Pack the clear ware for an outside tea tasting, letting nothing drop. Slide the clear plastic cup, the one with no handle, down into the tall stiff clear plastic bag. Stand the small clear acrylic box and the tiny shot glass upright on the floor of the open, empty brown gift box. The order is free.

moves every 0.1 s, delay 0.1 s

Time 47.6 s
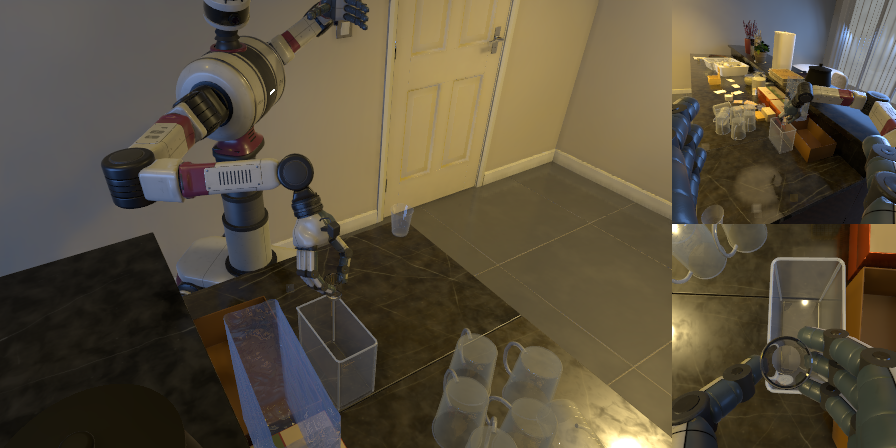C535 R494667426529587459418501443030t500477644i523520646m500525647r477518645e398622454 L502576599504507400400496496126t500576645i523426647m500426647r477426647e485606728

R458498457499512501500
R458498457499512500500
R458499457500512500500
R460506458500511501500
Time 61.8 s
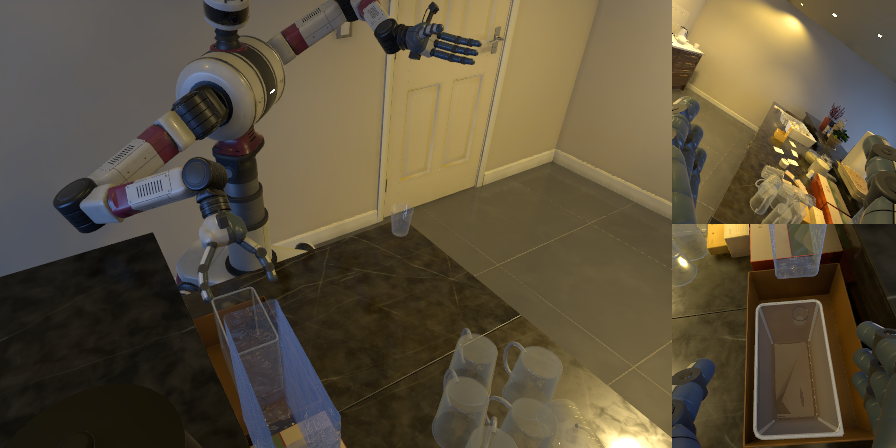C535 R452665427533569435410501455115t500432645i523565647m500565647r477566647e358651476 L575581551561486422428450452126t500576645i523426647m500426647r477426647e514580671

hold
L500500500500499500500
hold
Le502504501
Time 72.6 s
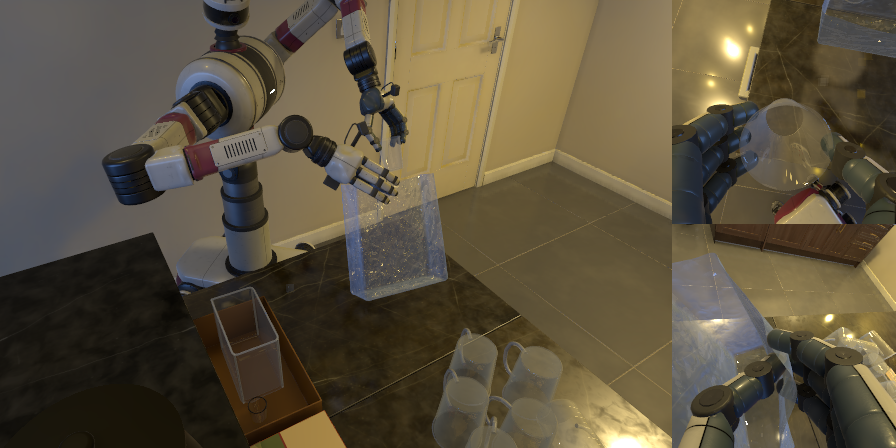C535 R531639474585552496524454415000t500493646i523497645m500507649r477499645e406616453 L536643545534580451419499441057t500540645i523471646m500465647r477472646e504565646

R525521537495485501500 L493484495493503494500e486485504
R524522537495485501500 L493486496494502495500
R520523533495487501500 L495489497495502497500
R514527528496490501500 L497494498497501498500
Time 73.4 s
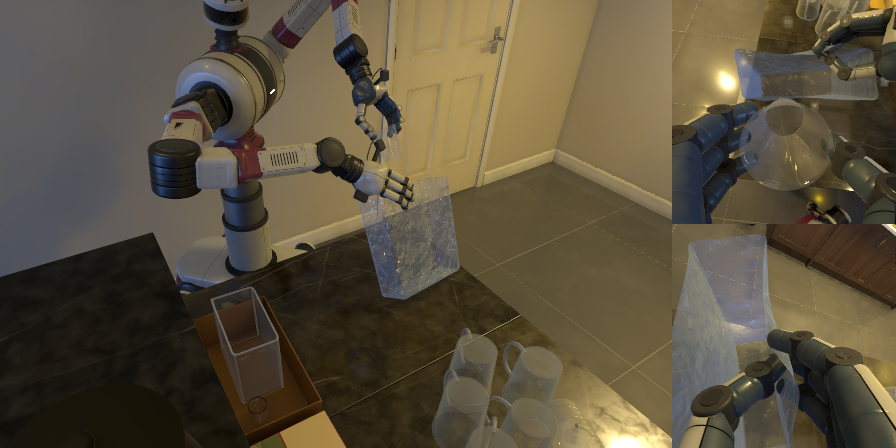C535 R542659496583555513546447429000t500493645i523497645m500508649r477499645e423616454 L533635542538571441416499445057t500540645i523471646m500465647r477472646e499560648

R489509515498500499500
R489505516498500498500
R490503515498500499500
R492502513498499499500
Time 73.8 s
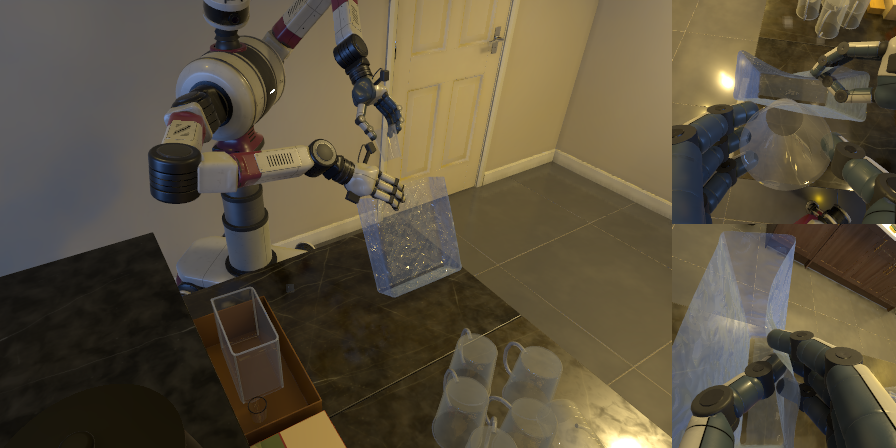C535 R537662503584553511545444430000t500493645i523497645m500508650r477499645e423618454 L533636542538571441416499445057t500540645i523471646m500465647r477472646e499560648

R495501508
hold
hold
hold
L503507496500500499500
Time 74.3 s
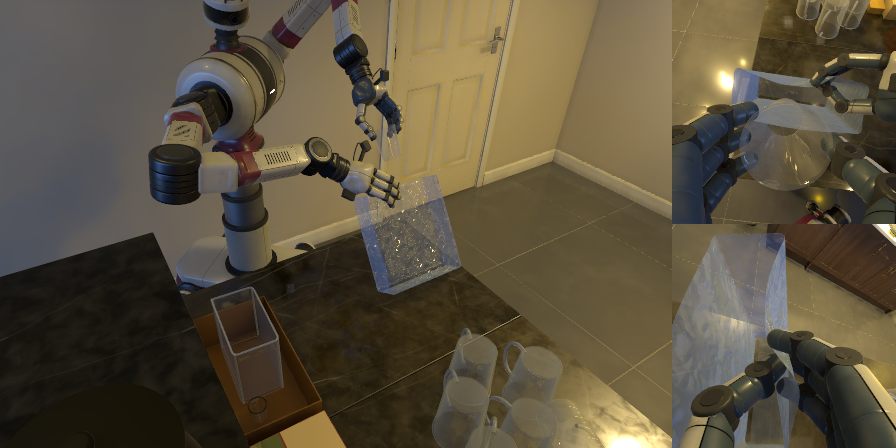C535 R536662505584553511545443431000t500493645i523497645m500508650r477499645e422618454 L533636542538571441416499445057t500540645i523471646m500465647r477472646e499560648

L505514492
L506518490
L507519490
L508520490
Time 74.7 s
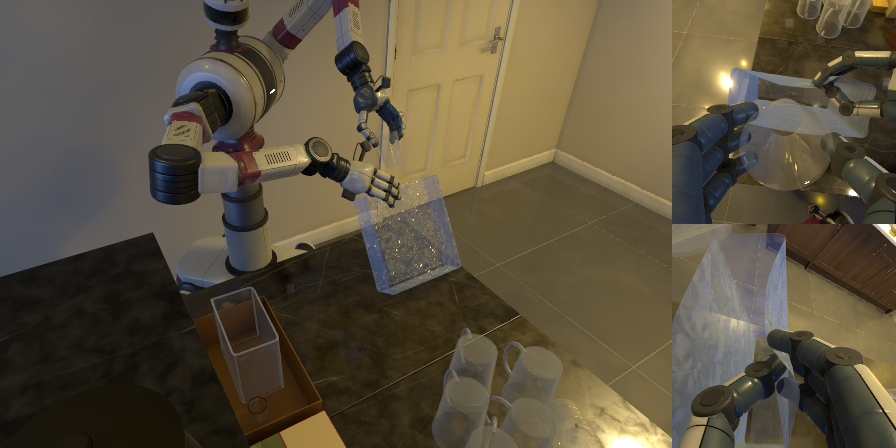C535 R536662505584553511545443431000t500493645i523497645m500508650r477499645e422618454 L535641539538571441416500445057t500540645i523471646m500465647r477472646e501563642

L507519489
L508519489
L508519489
L508519489
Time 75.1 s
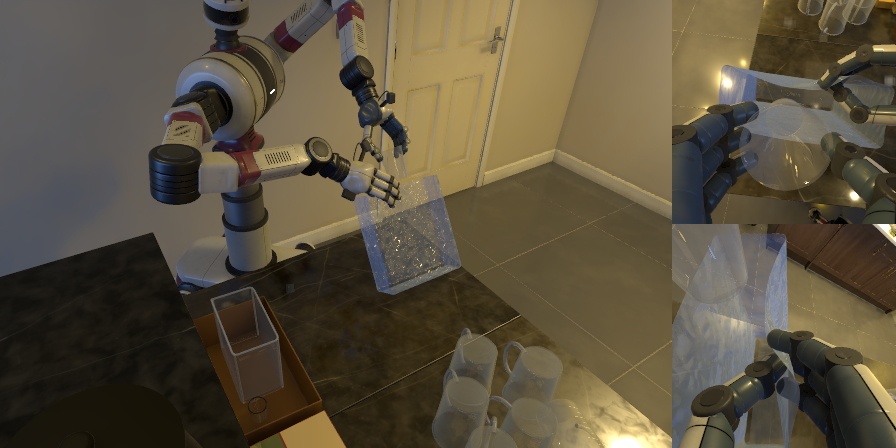C535 R536662505584553511545443431000t500493645i523497645m500508650r477499645e422618454 L538650534539571441416500445057t500540645i523471646m500465647r477472646e505568636

L507519489501500500500
L507519489
L508518489501500500500
L508518490
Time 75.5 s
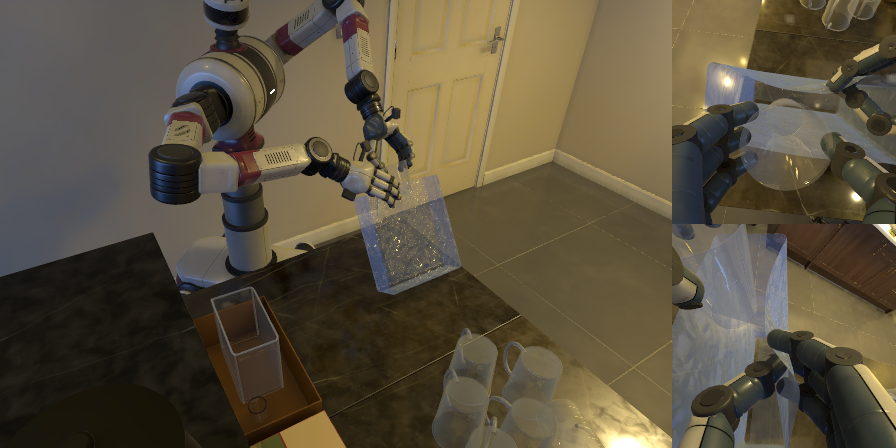C535 R536662505584553511545443431000t500493645i523497645m500508650r477499645e422618454 L541658530538572442416500445057t500540645i523471646m500465647r477472646e507574629

L508519489501500501500
L508519489
L507519488501500500500t500489499m500509499
L508519489501499500500
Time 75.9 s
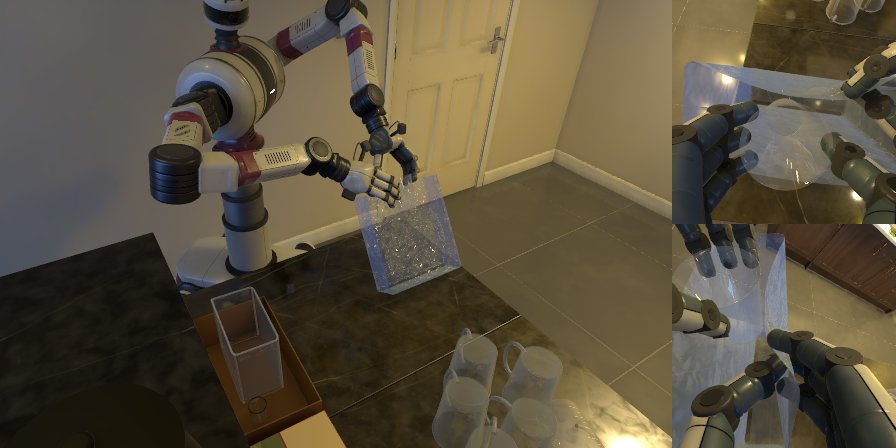C535 R536662505584553511545443431000t500493645i523497645m500508650r477499645e422618454 L544666525537573443416500445057t500540645i523471646m500465647r477472646e509581623

L508518489
L508518489501500501500
L507519489
L508519489
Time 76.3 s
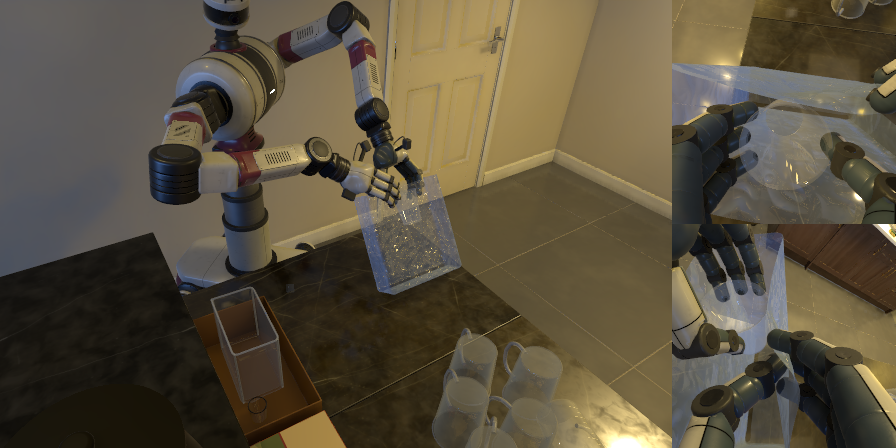C535 R536662505584553511545443431000t500493645i523497645m500508650r477499645e422618454 L548674520537574444416500445057t500539645i523471647m500465647r477471646e511589617

L508518489501500500500
L507516490
L505514492
L504508496
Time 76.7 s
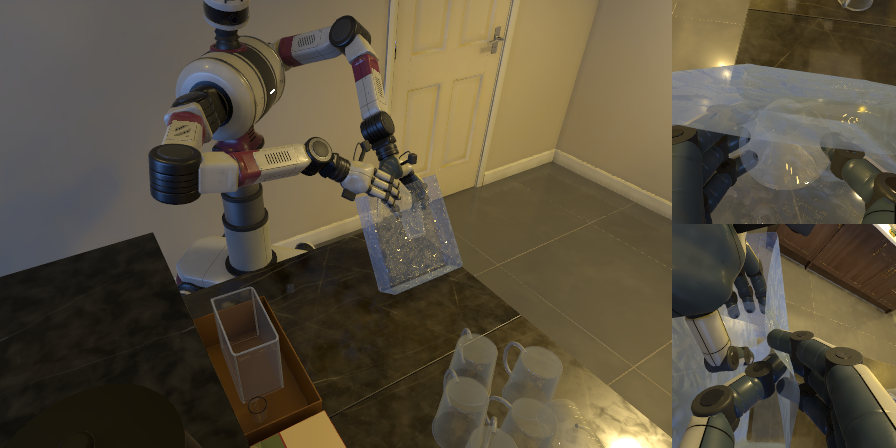C535 R536662505584553511545443431000t500493645i523497645m500508650r477499645e422618454 L550682516536575445416501445057t500539645i523471647m500465647r477471646e511597613

hold
hold
hold
hold
hold
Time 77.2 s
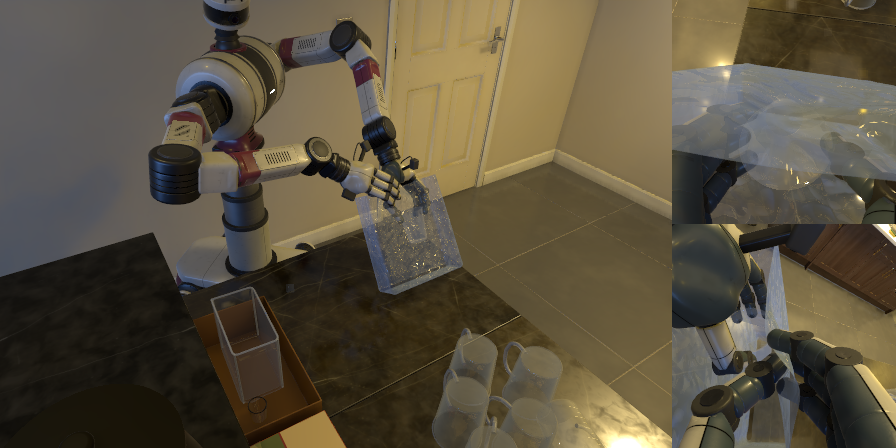C535 R536662505584553511545443431000t500494645i523497645m500508650r477499645e422618454 L551683515537575445416501445057t500539645i523471647m500465647r477471646e512597612

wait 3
Lt500490499i500503500m500509499
Lt500496500i500496500m500502500r500495500
Lt500505500i500487500m500493499r500486500
Lt500509500i500484500m500489499r500483500
Lt500510500i500486500m500490499r500486500
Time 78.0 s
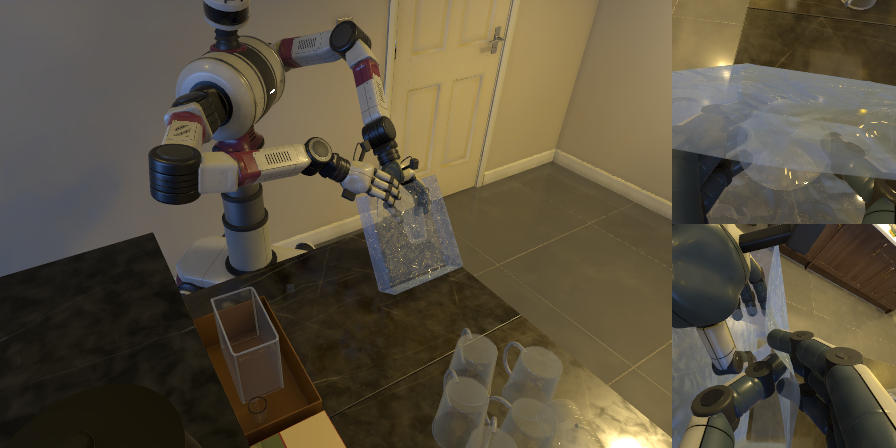C535 R536662505584553511545443431000t500494645i523497645m500508650r477499645e422618454 L551683515537575445416501445066t500542645i523461647m500459647r477461647e512597612

Lt500507500
Lt500503500m500497500
hold
hold
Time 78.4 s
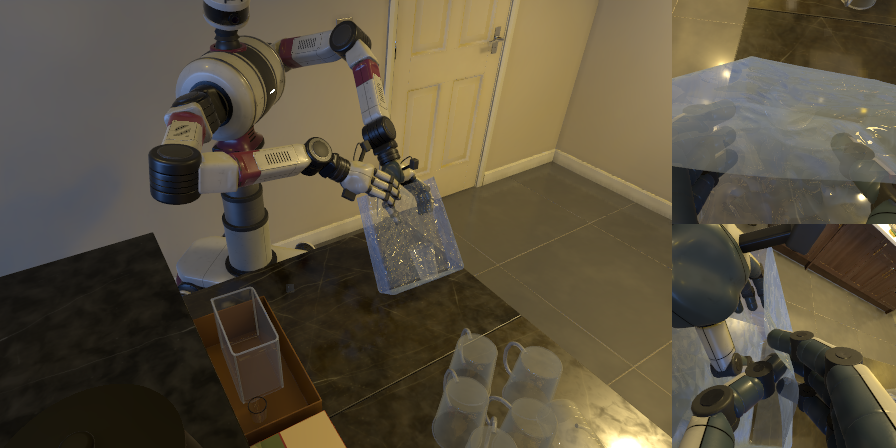C535 R536662505584553511545443431000t500494645i523497645m500508650r477499645e422618454 L551683515537575445416501445078t500548645i523453647m500453646r477453646e512597612

hold
L499498501
L496492505
L493485509499500500500
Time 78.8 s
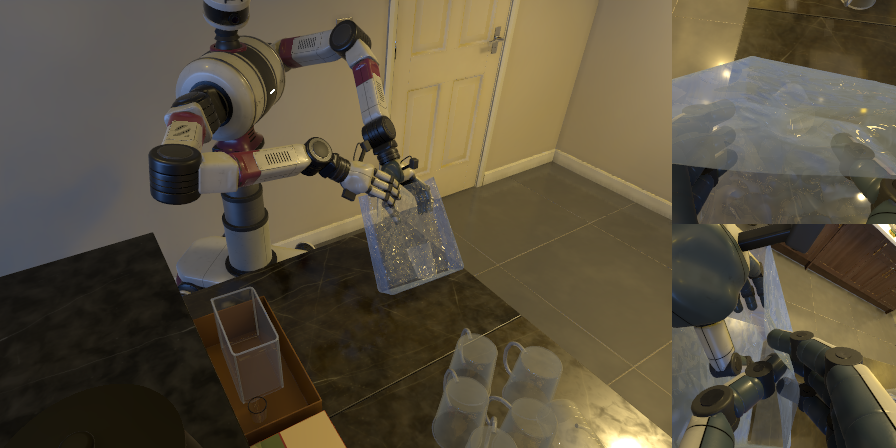C535 R536662505584553511545443431000t500494645i523497645m500508650r477499645e422618454 L550682516537575445416501445078t500548645i523453647m500452646r477453646e511596613

L491480511498500499500
L491478512498500499500
R500500500500501500500 L490478513498500499500
Re500504500 L490478514
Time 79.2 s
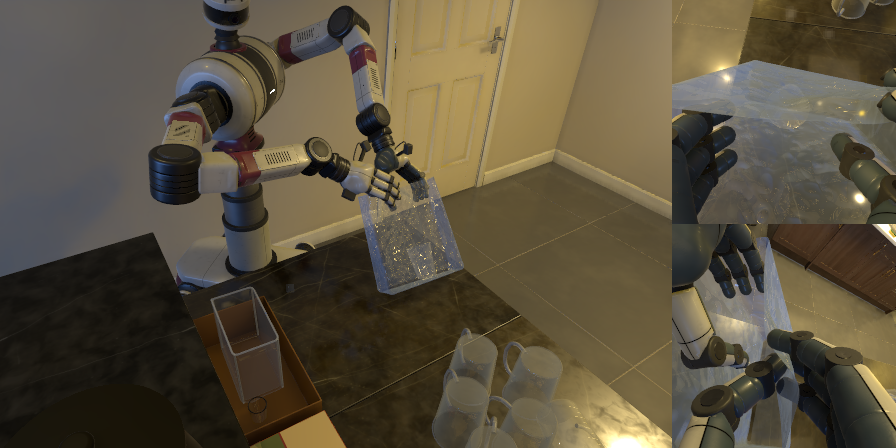C535 R536662505584553511545443431000t500494645i523497645m500508650r477499645e423618454 L547672521538573443417500445078t500548645i523453647m500452646r477453646e510586619

L490477514499500500500
L490475514499500500500
R500500500 L489474515499500500500
L489474515499500500500
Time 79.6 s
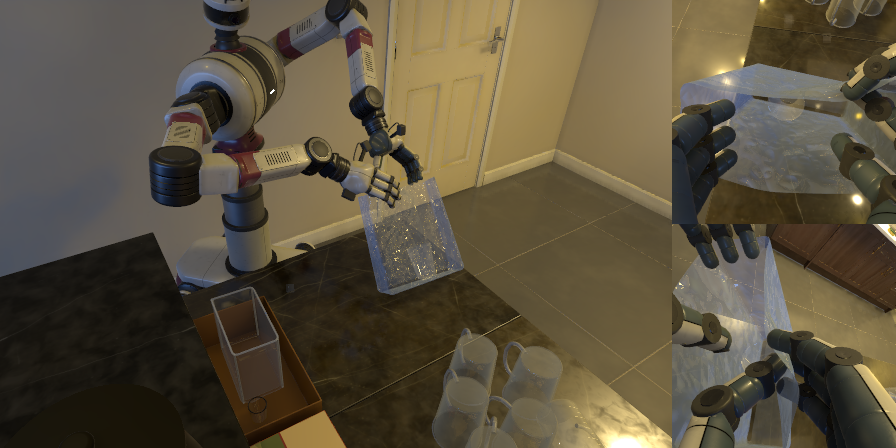C535 R536662505584553511545443431000t500494645i523497645m500508650r477499645e423619454 L542662527539571442417500445078t500548645i523453647m500452646r477453646e508577627

L489473515
L490475514
L492481512
L495487508
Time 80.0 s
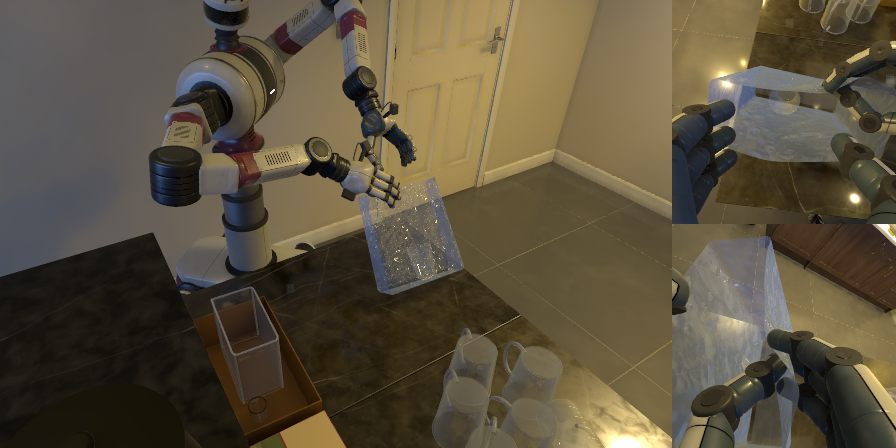C535 R536662505584553511545443431000t500494645i523497645m500508650r477499645e423619454 L538652533539571441417500445078t500548645i523453647m500452646r477453646e504568634

hold
hold
hold
L500500500
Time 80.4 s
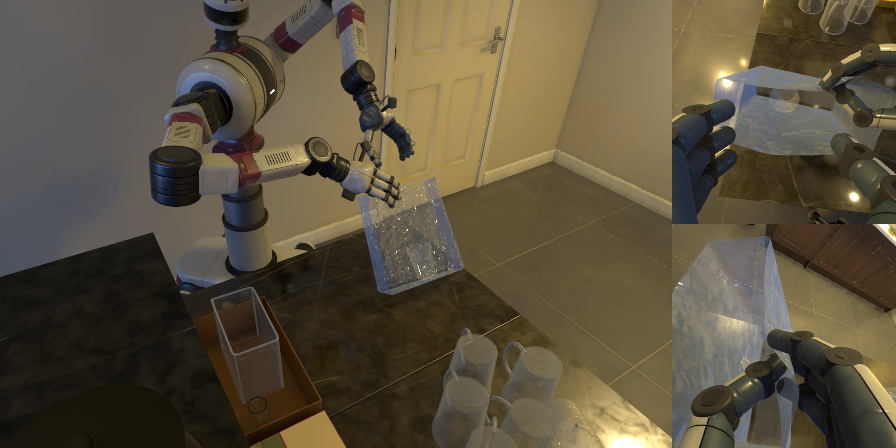C535 R536662505584553511545443431000t500494645i523497645m500508650r477499645e423619454 L538650534539571441417500445078t500548645i523453647m500452646r477453646e503567635

R501500499 L500499501
R504499493503500502500 L498498503
R508498486506501504500 L496497507
R510497480509502506500 L494496510
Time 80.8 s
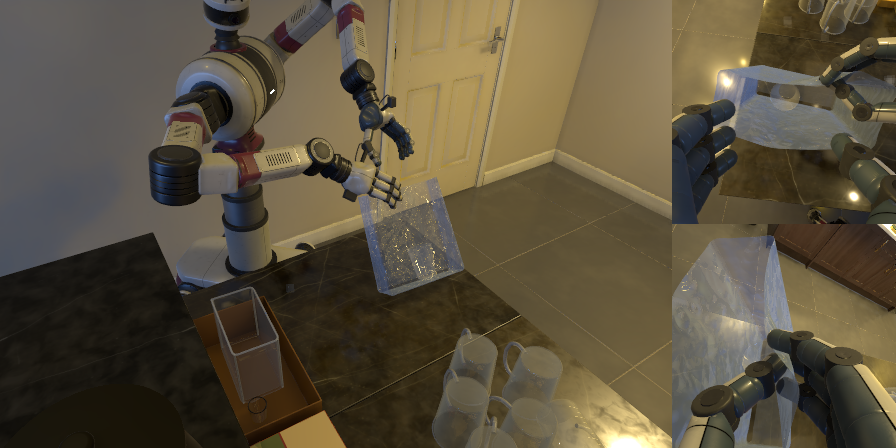C535 R538662502583555513546447428000t500494645i523497645m500508650r477499645e422618454 L537649535539571441417500445078t500548645i523453647m500452646r477453646e503566637

R512496478510502506500 L493494513
R513496477510502506500 L492493515
R513497476510502507500 L491493516
R513498476510502507500 L491493516
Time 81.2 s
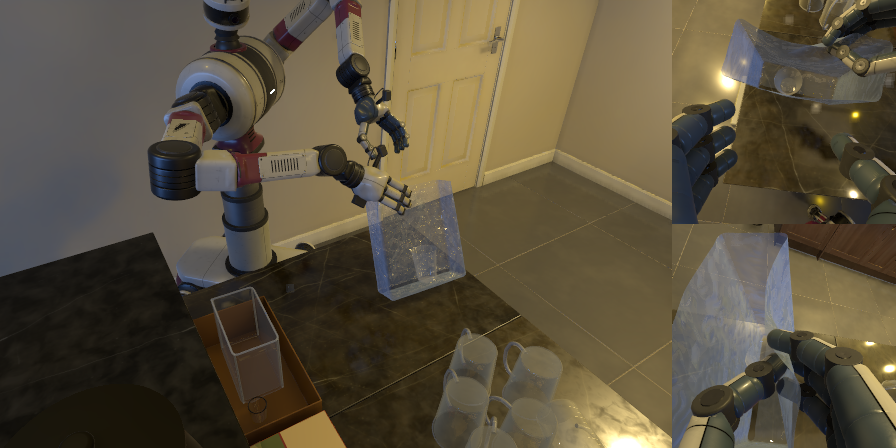C535 R543661492578560519548463420000t500494645i523497645m500508650r477499645e423615454 L534647542539571441417500445078t500548645i523453647m500452646r477453646e501563643

R512499477510502506500 L490493516
R512500478510502506500 L490493516
R512500477510502506500 L490493516
R513501478510501506500 L492493516
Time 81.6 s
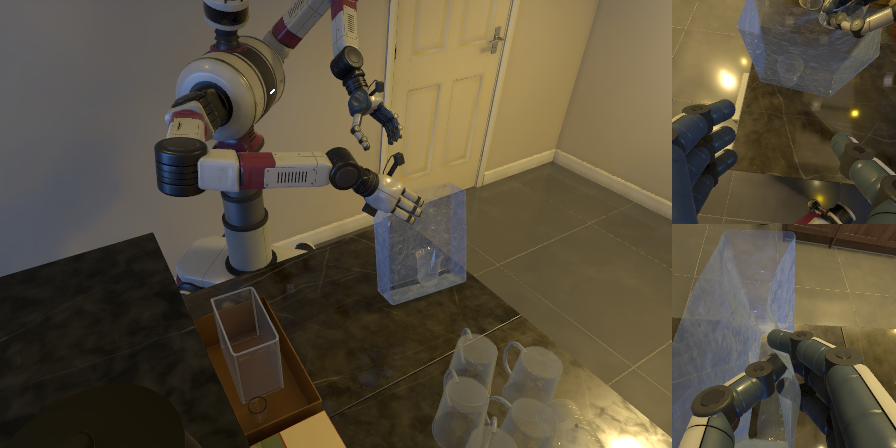C535 R548661482573563526548479415000t500494645i523497645m500508650r477499645e427614455 L530643548539571441417500445078t500548645i523453647m500452646r477453646e499560650

R513503478510501506500 L492494515
R513503478510501506500 L492494513
R512503480509500505500 L493495511
R510503483508500504500 L495496509
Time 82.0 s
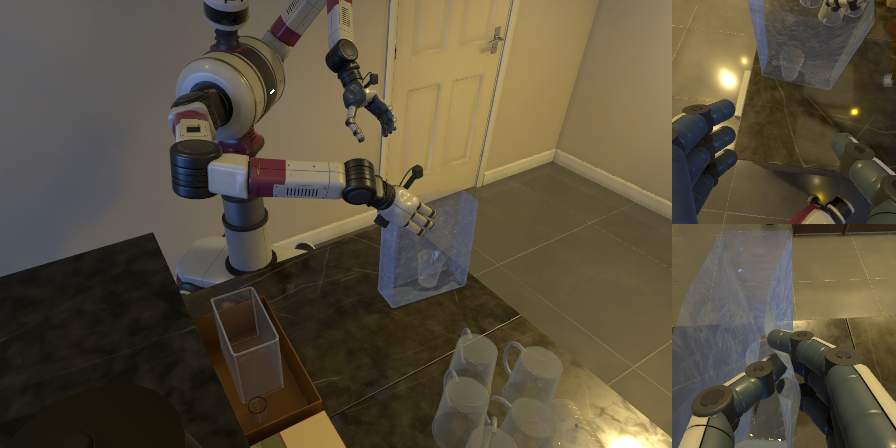C535 R553662473568565535549496413000t500494645i523497645m500508650r477499645e434617456 L527641554539571441417500445078t500548645i523453647m500452646r477453646e496557656

R508503486506500503500 L497498506
R505502492504500502500 L499499503
hold
R500499500500501500500
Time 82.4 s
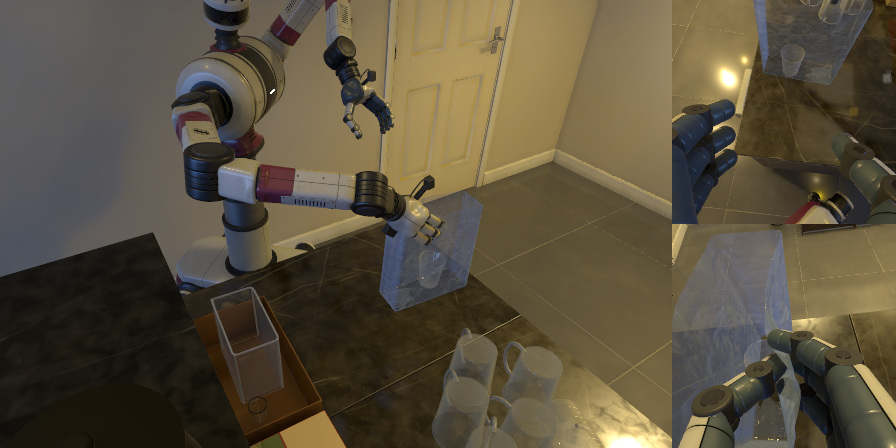C535 R555663470566564540549504413000t500494645i523497645m500508650r477499645e438619458 L526640556539571441417500445078t500548645i523453647m500452646r477453646e496556657

hold
hold
L500500500
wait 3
R500500499t500510495m500487495
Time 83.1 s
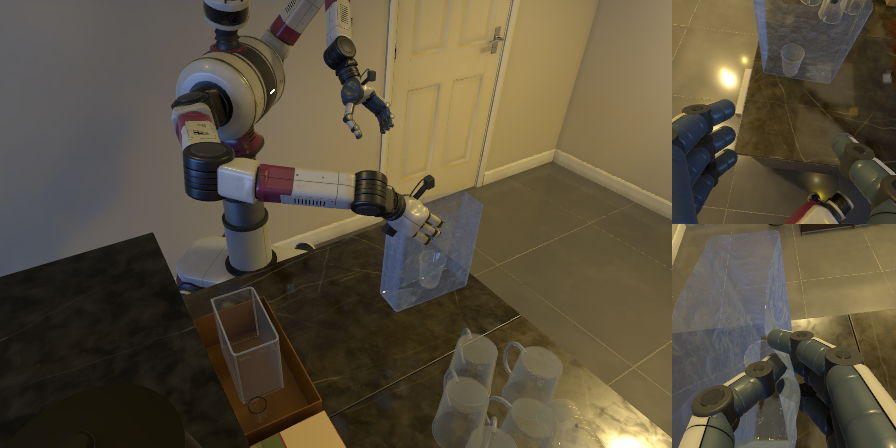C535 R555662470566564539548503413000t500494645i523497645m500508650r477499645e438618457 L526640556539571441417500445078t500548645i523453647m500452646r477453646e495556657

Rt500495502i500515505m500502500r500514505
Rt500461507i500545508m500536504r500544509
Rt500441503i500562505m500557500r500560505
Rt500439497i500561497m500551498r500552499
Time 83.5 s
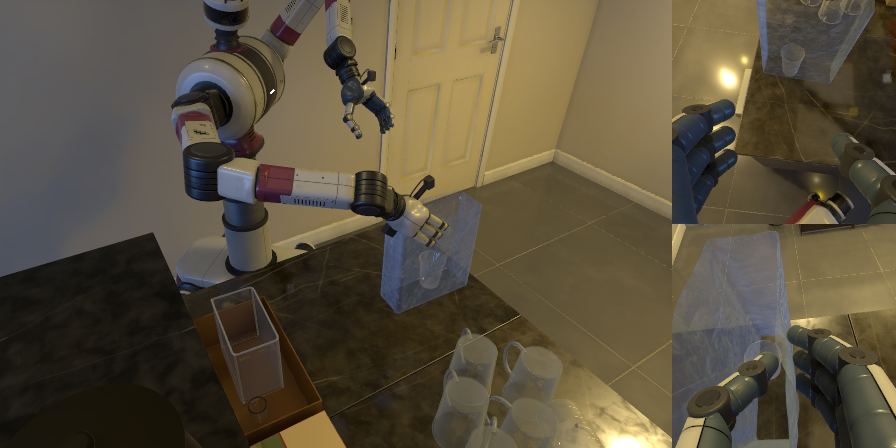C535 R555662470566564539548503413052t500467652i523534653m500536654r477535654e438618457 L526640556539571441417500445078t500548645i523453647m500452646r477453646e495556657

R500499500i500538494m500531495r500533495
R500494500t500477494i500520494m500519494r500521494
R500488500t500489496
R500484500
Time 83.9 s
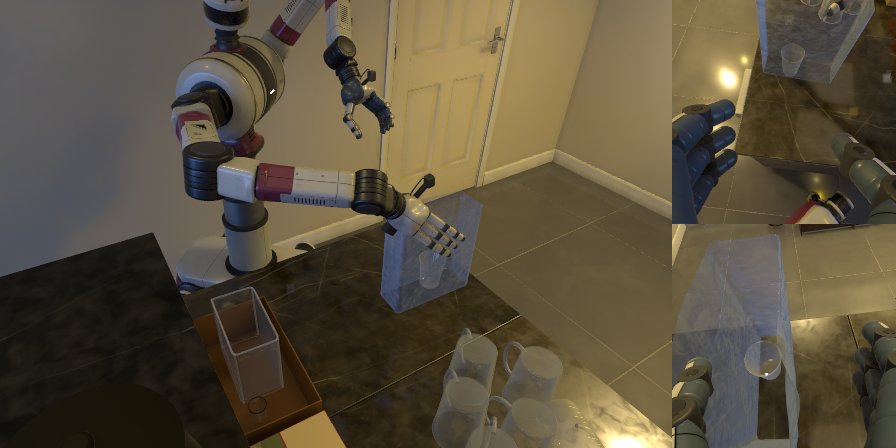C535 R555660470566564539548503413126t500427646i523572647m500571648r477571648e438617457 L526640556539571441417500445078t500548645i523453647m500452646r477453646e495556657

R499483500
R500483500i500501500
R500483500
R500483501
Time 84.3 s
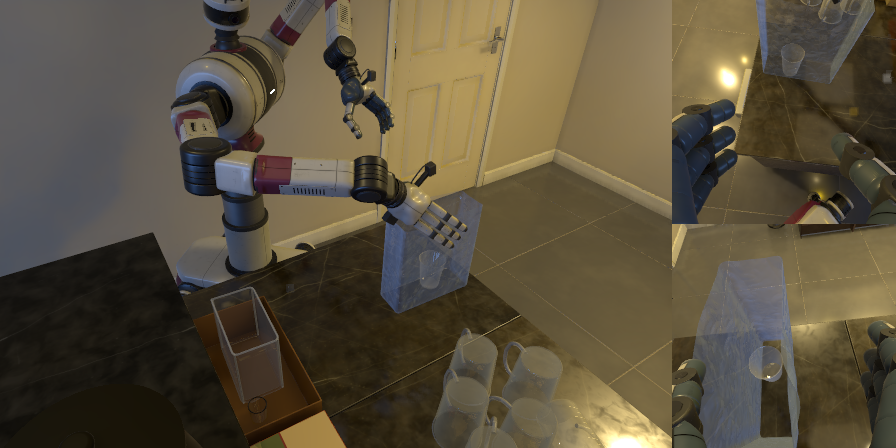C535 R555653470566564539548503413126t500424645i523574647m500573647r477573647e438615458 L526640556539571441417500445078t500548645i523453647m500452646r477453646e495556657

R500483503
R501486508499499500500
R501489512
R501494515498500501500
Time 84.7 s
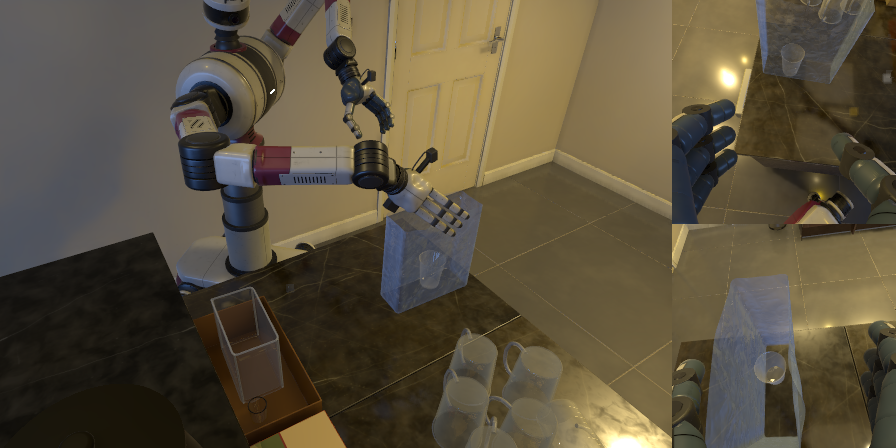C535 R555647472566565539549502413126t500424645i523574647m500573647r477573647e438612458 L526640556539571441417500445078t500548645i523453647m500452646r477453646e495556657

R501497517
R501500518498500501500
R501500517
R501500515499500500500
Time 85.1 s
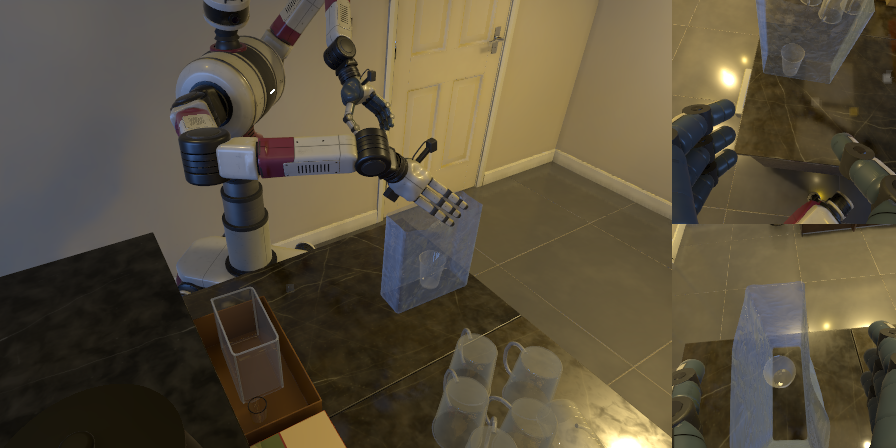C535 R556646480565566537549501413126t500424645i523574647m500573647r477573647e438610458 L526640556539571441417500445078t500548645i523453647m500452646r477453646e496556657

R500500512499500500500
R500500507
hold
hold
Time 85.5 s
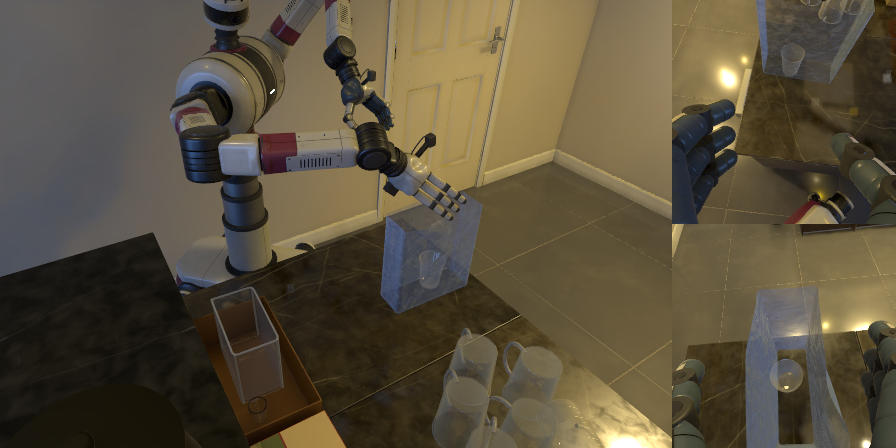C535 R556646483565567536549500413126t500424645i523574647m500573647r477573647e438609459 L526640556539571441417500445078t500548645i523453647m500452646r477453646e495556657

hold
R503506501t500506500i500495500m500495500r500496500
R505513502500501501500
R506519503t500505500i500496500r500496500
R506522503500501500500t500503501m500499500r500499500
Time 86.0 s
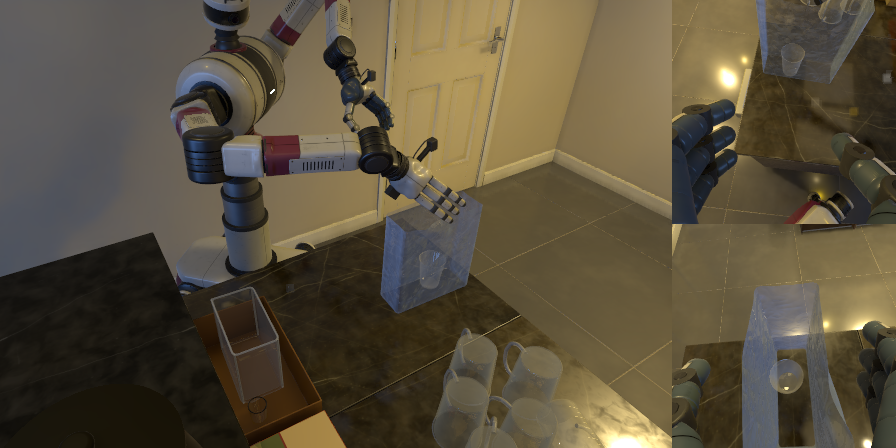C535 R557651484565567536548500412121t500430645i523569647m500568647r477569647e440611459 L526640556539571441417500445078t500548645i523453647m500452646r477453646e495556657

R504523502t500508503i500497501m500496501r500496501
R502523502t500501501i500499500m500499500r500499500
R501519501t500505502i500497501m500497501r500497501
R501514501t500496498i500502499m500502499r500502499
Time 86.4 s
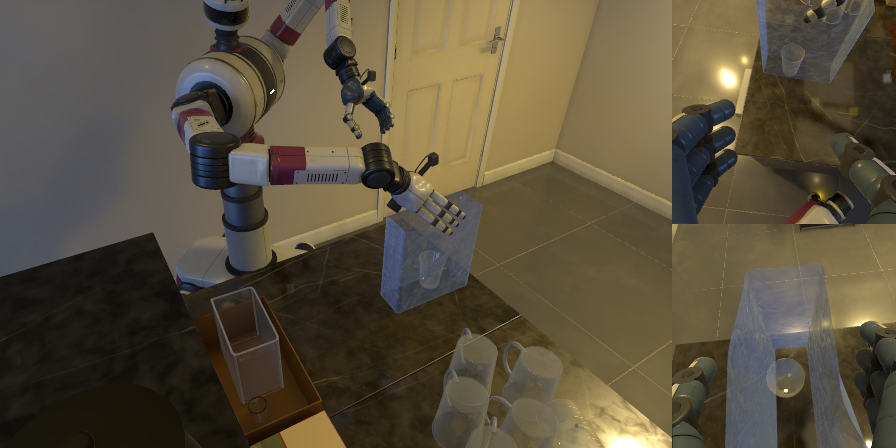C535 R559660485565567535548500412116t500433647i523567647m500566647r477567648e442614459 L526640556539571441417500445078t500548645i523453647m500452646r477453646e495556657

R501507500t500497498i500501499r500501499
R500503500
hold
hold
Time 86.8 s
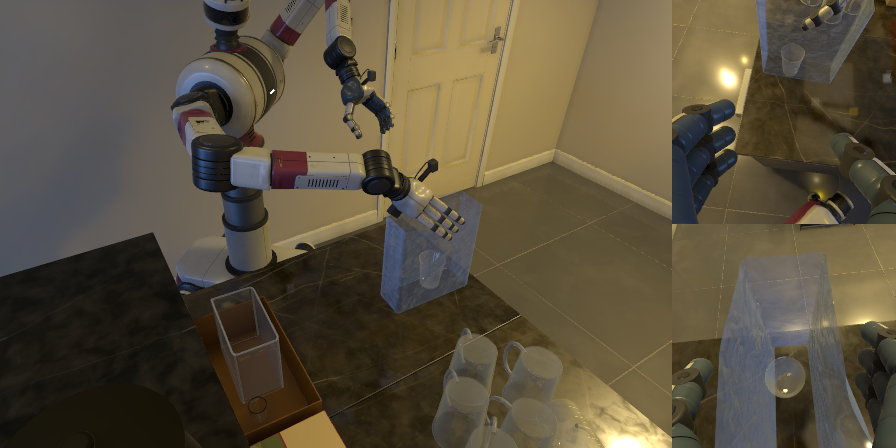C535 R559662485565567535548500412120t500430645i523568647m500568646r477568647e442615459 L526640556539571441417500445078t500548645i523453647m500452646r477453646e495556657

Rt500503500i500497500m500497500r500498500
Rt500512500i500489500m500488500r500489500
Rt500512500i500488500m500487500r500488500
Rt500510500i500488500m500488500r500489500
Rt500506500i500488500m500488500r500488500
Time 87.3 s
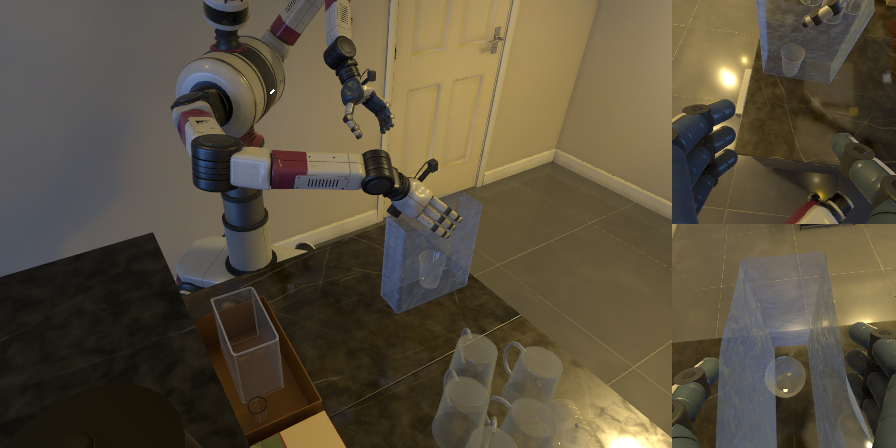C535 R559662485565567535547500412096t500442645i523556647m500555646r477556647e442615459 L526640556539571441417500445078t500548645i523453647m500452646r477453646e495556657

Rt500505500i500488500m500488500r500488500
Rt500505500i500488500m500488500r500488500
Rt500507500i500488500m500488500r500488500
Rt500509499i500488500m500488500r500488500
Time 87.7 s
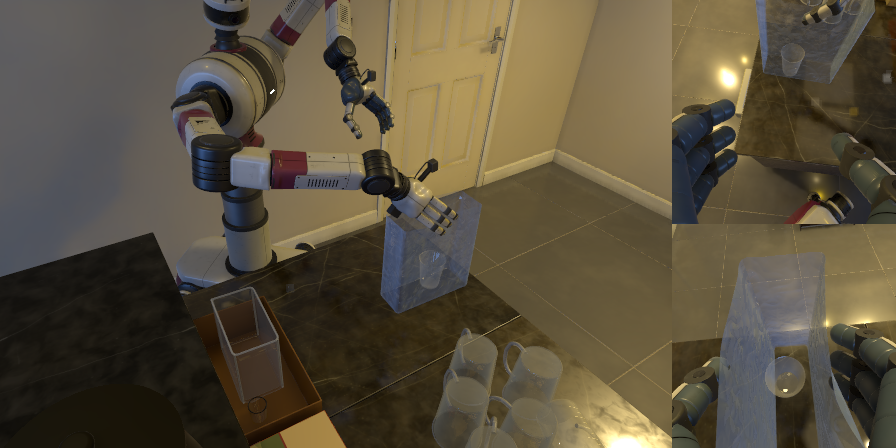C535 R559662485565567535547500412077t500447645i523541647m500541646r477542647e442615459 L526640556539571441417500445078t500548645i523453647m500452646r477453646e495556657

Rt500510500i500488500m500488500r500488500
Rt500510500i500488500m500488500r500488500
Rt500510500i500488500m500488500r500488500
Rt500511500i500488500m500488500r500488500
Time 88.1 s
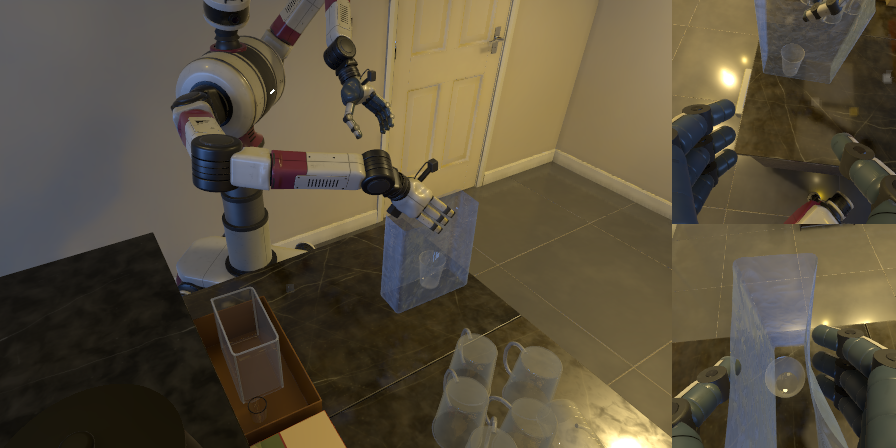C535 R559662485565567535547500412052t500458645i523527647m500527647r477528647e442615459 L526640556539571441417500445078t500548645i523453647m500452646r477453646e495556657

Rt500512500i500488500m500488500r500488500
Rt500512500i500495500m500495500r500494500
Rt500512500i500495500m500495500r500494500
Rt500513500i500496500m500497500
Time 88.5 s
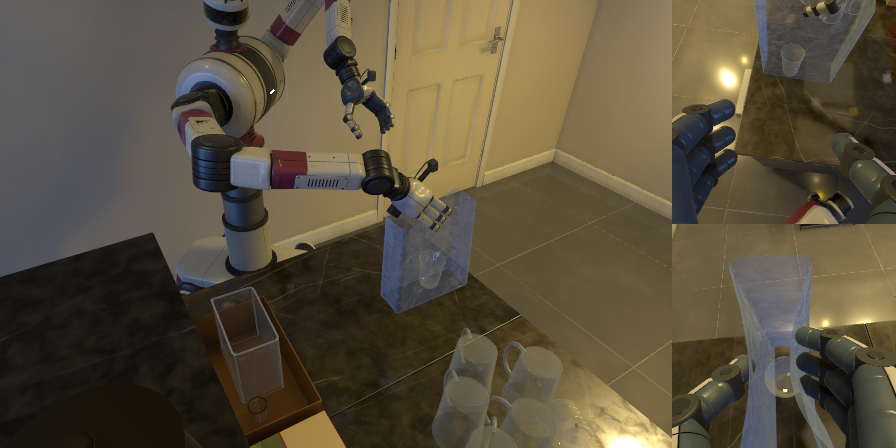C535 R559662485565567535547500412030t500470645i523518647m500517647r477518647e442615459 L526640556539571441417500445078t500548645i523453647m500452646r477453646e495556657

Rt500513500
Rt500503499m500498499r500497499
Rt500505498i500494499m500494499r500494499
Rt500508496i500492498m500492498r500491498
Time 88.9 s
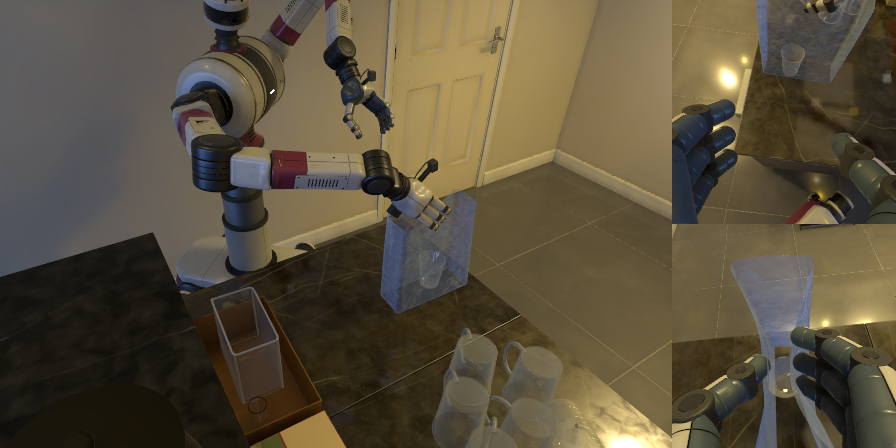C535 R559662485565567535547500412017t500479645i523513647m500514646r477514646e442615459 L526640556539571441417500445078t500548645i523453647m500452646r477453646e495556657

hold
Rt500506498
Rm500498500
Rt500500501r500499500
